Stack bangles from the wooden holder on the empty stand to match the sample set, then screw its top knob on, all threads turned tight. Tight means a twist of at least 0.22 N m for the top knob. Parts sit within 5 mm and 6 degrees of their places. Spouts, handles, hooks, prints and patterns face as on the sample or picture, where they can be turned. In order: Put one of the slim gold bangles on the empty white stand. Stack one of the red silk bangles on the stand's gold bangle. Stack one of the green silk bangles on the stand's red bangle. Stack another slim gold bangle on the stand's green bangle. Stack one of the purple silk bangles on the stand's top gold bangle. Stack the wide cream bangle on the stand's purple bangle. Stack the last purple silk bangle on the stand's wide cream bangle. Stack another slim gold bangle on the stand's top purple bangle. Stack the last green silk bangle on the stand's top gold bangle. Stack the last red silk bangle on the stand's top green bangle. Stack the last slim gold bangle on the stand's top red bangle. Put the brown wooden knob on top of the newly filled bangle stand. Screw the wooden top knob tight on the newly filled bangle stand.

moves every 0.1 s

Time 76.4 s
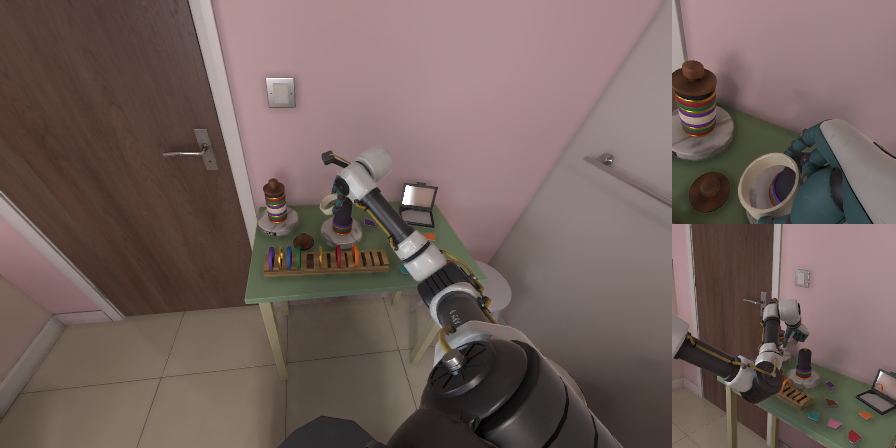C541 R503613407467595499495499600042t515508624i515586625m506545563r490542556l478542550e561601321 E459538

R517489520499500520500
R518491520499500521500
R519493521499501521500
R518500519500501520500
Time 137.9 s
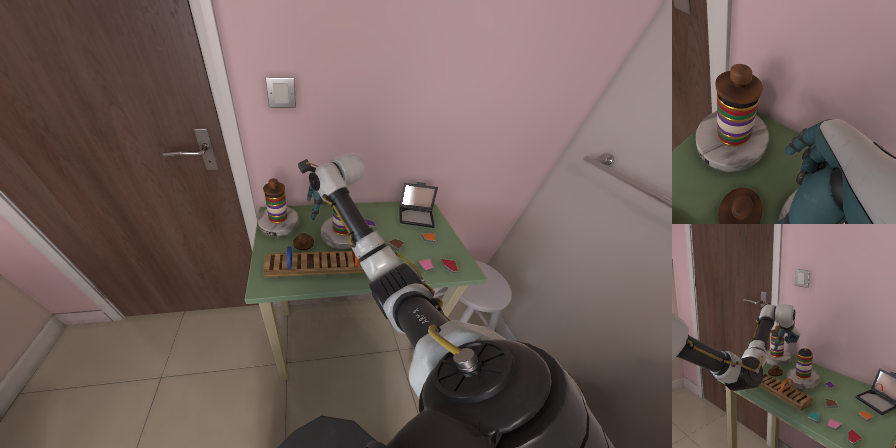C541 R484623411471595494479500598056t515498624i515596626m506543574r490540566l478539559e536607322 E459538

R475526490504501482500
R482529493504500482500
R488529495504500484500
R494522497503500487500
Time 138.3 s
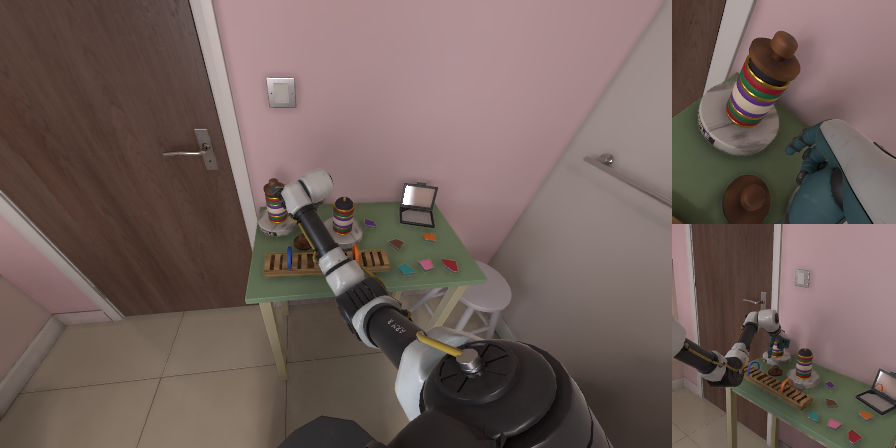C541 R478633410492600498479500598056t515498624i515596626m506543574r490540566l478539559e519611317 E459538

R498515498502500491500
R500506499
R500502498
hold
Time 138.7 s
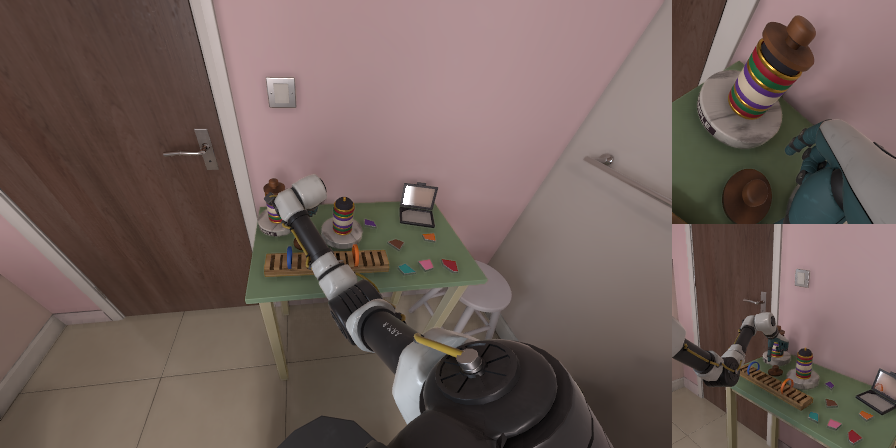C541 R478638409500600500479500598056t515498624i515596626m506543574r490540566l478539559e515612315 E459538

hold
hold
hold
hold
R500498500
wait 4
Rt500499500i501501500m500500505
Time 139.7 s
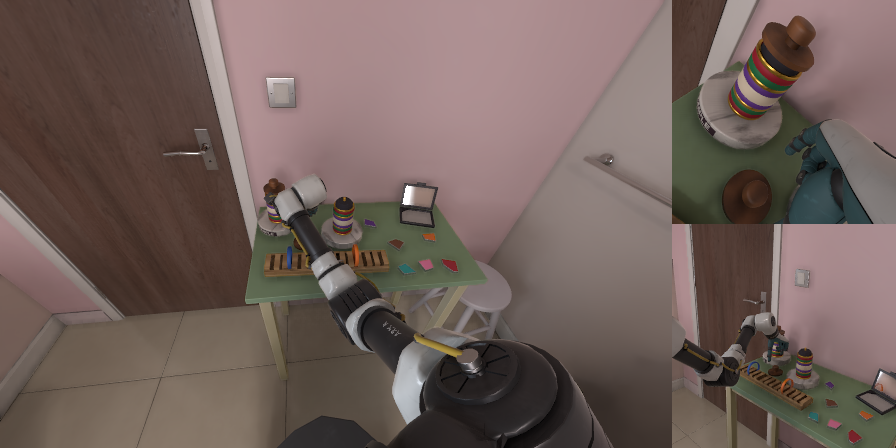C541 R478638410499600500479500598056t515498624i515596626m506543574r490540566l478539559e515612316 E459538

Rt500496500i504505500m499505523
Rt500493499i506508499m498527543
Rt500492499i507508499m499552543
Rt500494499m500554525
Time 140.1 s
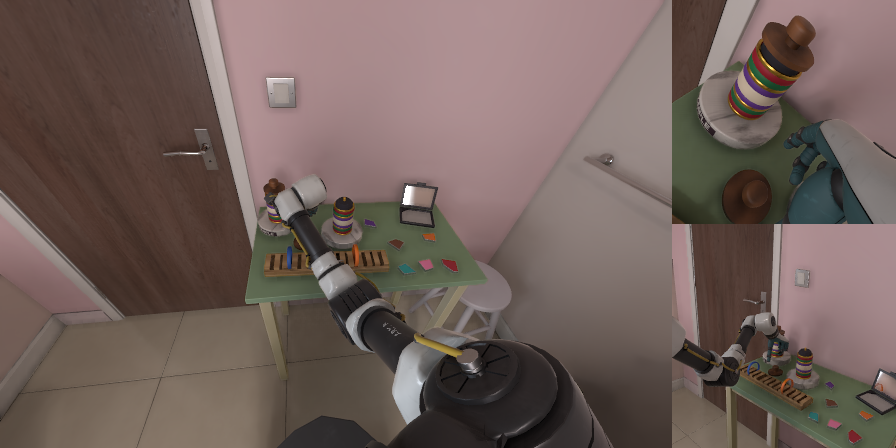C541 R478638410499600500480500598072t515493624i520602625m504558611r490540566l478539559e515612316 E459538

Rm502534506
Rm502516500
hold
R500499498t500505501i500495501m500493500
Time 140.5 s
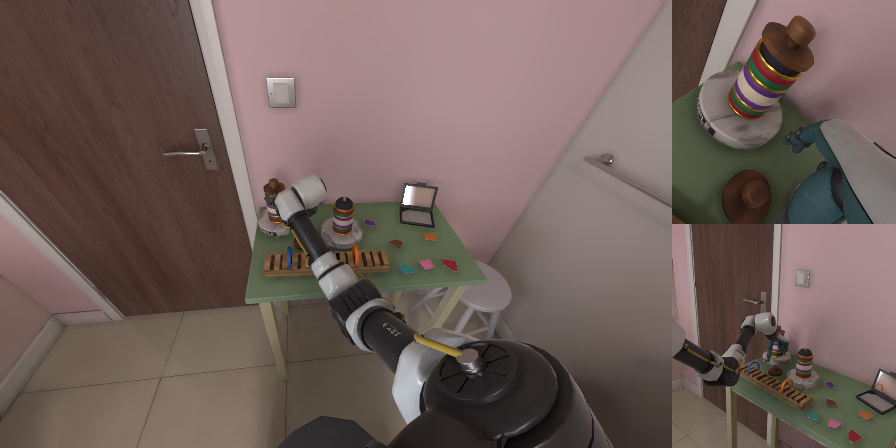C541 R478638410499600500480500598096t515488623i523606624m506606626r490540566l478539559e515612316 E459538

R500507499t500511501i500489501m500489500
R500516499t500515501i500487501m500489500
R500523499501501499500t500513500i500489500m500488500
R500524499t500512500i500489500m500488500
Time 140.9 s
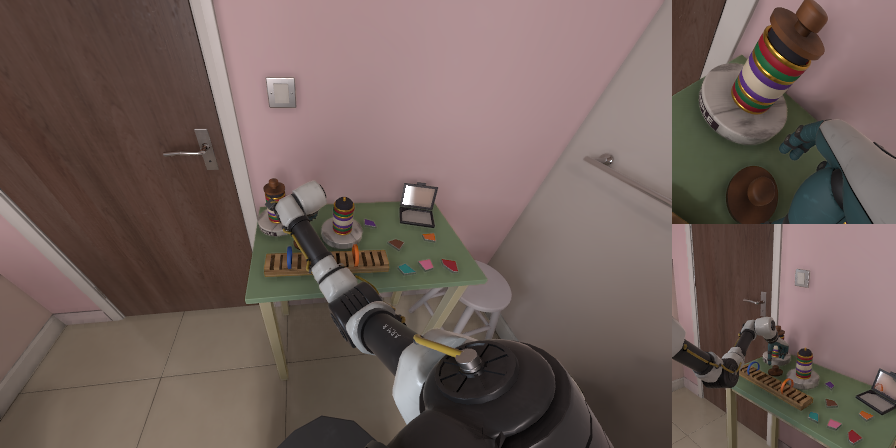C541 R478644410500600500480500598073t515503624i523591626m506592626r490540566l478539559e515613314 E459538

R500521499t500513500i500490500m500488500
R501517499t500506500i500489500m500493500
R500511499t500504500i500496500m500495500
R500507498t500503500i500496500m500496500
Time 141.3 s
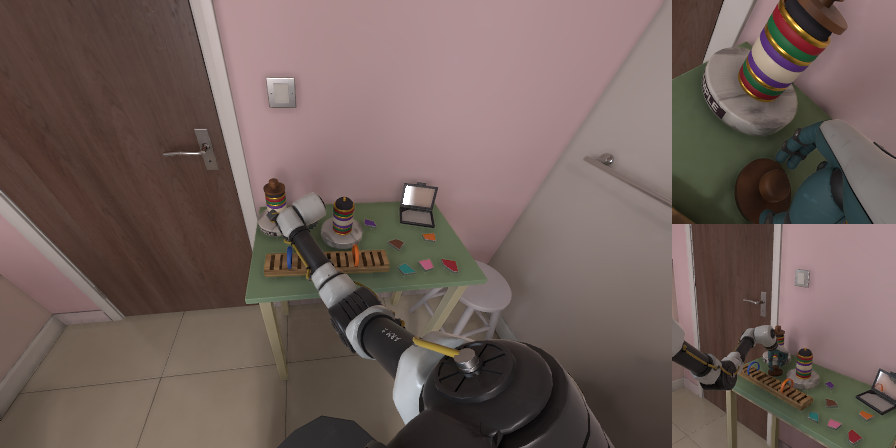C541 R478652410500600500480500598051t515513624i523579626m506580626r490540566l478539559e515614313 E459538

hold
Ri500497500
Rt500501500i500499500
R500498499
hold
Rt500511500i500487500m500487500
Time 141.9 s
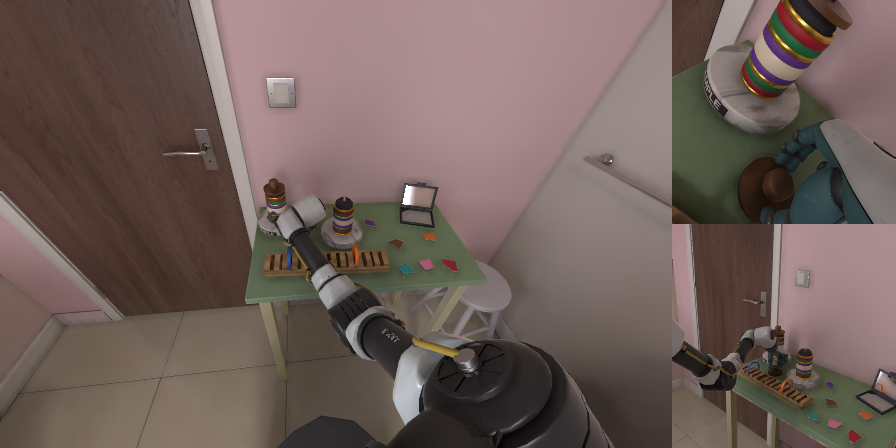C541 R478653410500600501480499598045t515516624i523577626m506577626r490540566l478539559e515615313 E459538

Rt500512500
Rt500512500i500493500m500489500
Rt500500499i500497499m500498499
Rt501506498i500495498m500497498r500500499
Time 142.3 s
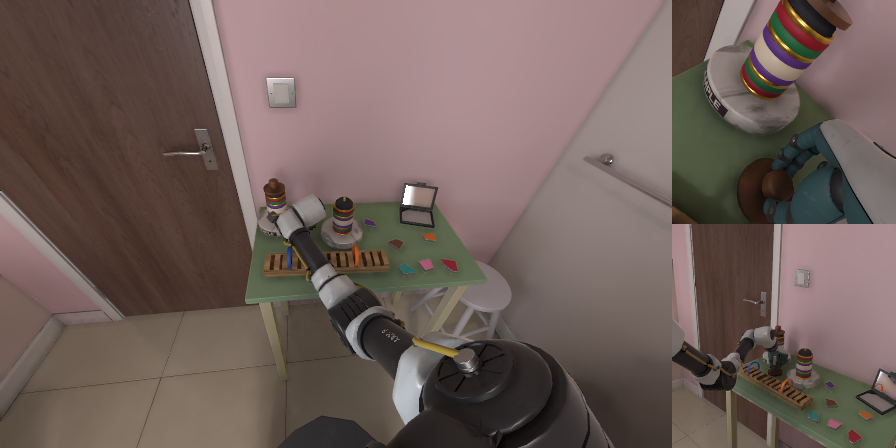C541 R478653410500600501480499598027t515524625i524567626m506566626r490540566l478539559e515615313 E459538

Rt501513497i499491498m500494497r500500497l501500497
Rt502518495i499491498m500492497
Rr500500497
R500493499t502518495i499490497m499491497r500500497l501501498
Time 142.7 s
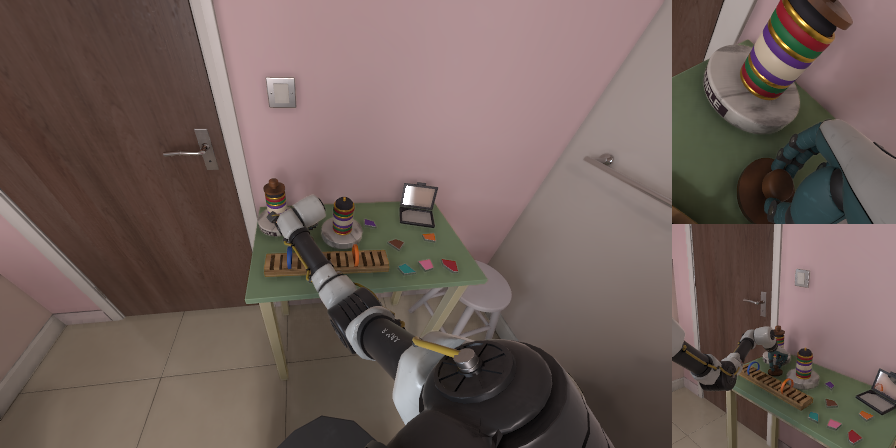C541 R478653410500600501480499598024t515526624i524565626m506565625r490540563l479539557e515615313 E459538

R501485499500499500500l501501498
R503474500500495500500r500500497l500500498
R507466501500489500500i498490497m500492497l500500498
R512460503500484500500r500501497l500500498
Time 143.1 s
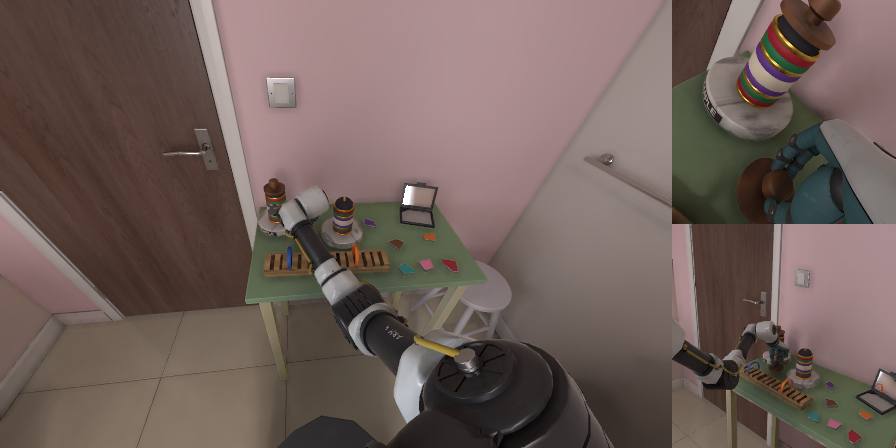C541 R479645410500600500473500596024t515526624i524565626m506564625r490540559l479540554e518613315 E459538

R515458504500482500500
R516457504500481500500l500501498
R516456504500480500500r499501499
R516456504500481500500
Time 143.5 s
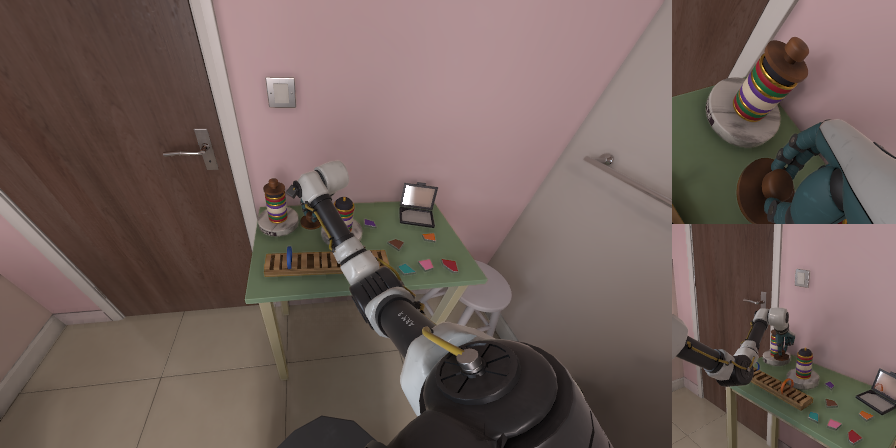C541 R485628412500600501449500586024t515526624i524565626m506564625r490541557l479541552e527607322 E459538

R517458505500481500500
R519458506500481500500r500501499l500501499
R522460506499481500500
R526464507499481500500
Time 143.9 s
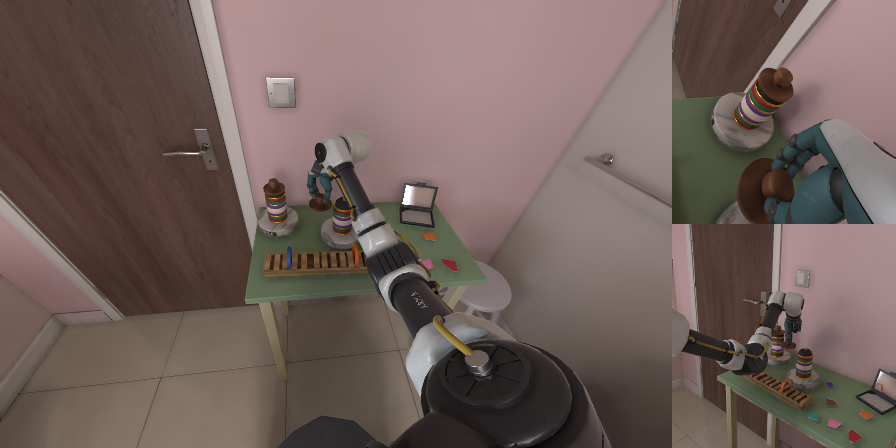C541 R493612415501600501427500569024t515526624i524565626m506564625r490542556l478542551e533596330 E459538

R531469509500481500500
R534479511500481500500
R535491511500482500500
R529501509500485500500
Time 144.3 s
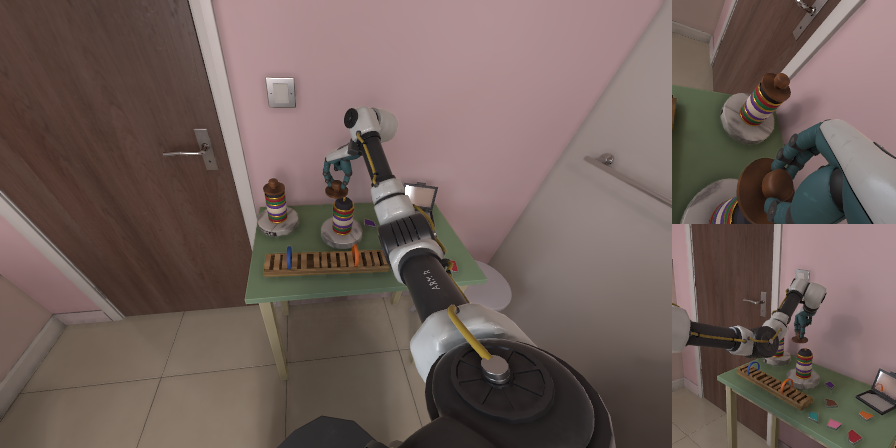C541 R506604420500600500412500547024t515526624i524565626m506564625r490542556l478542551e537582336 E459538

R519506505500490500500
R509506501500494500500
hold
hold
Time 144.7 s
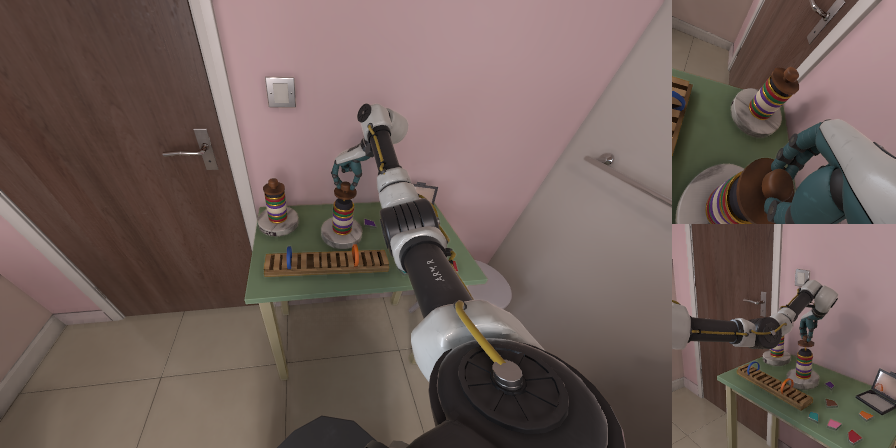C541 R512607422500600500407500538024t515526624i524565626m506564625r490542556l478542551e536577338 E459538

hold
hold
hold
R500498496
hold
